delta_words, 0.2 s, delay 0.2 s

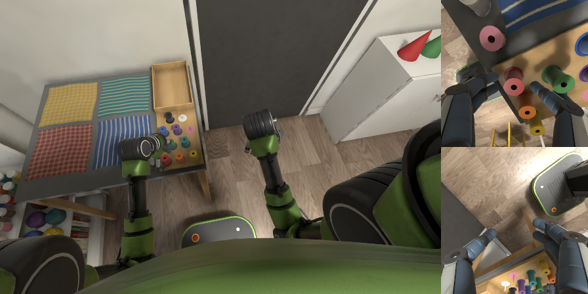R 127 674 354, 0 100 0, -33 0 -94, 60, tips 0 -39 145, 12 38 146, -12 38 146. L -231 754 318, 0 100 0, 34 0 94, 52, tips 0 35 145, 12 -34 146, -12 -34 147. Base. Camera 808, 0 90 44, 100 0 0

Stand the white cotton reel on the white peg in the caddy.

R tipaway 0 open 1t500499500i500501500m500501500 L left 31 up 54 near 5 ccw 2 open 1t500500500i500499500m500499500 B500500500
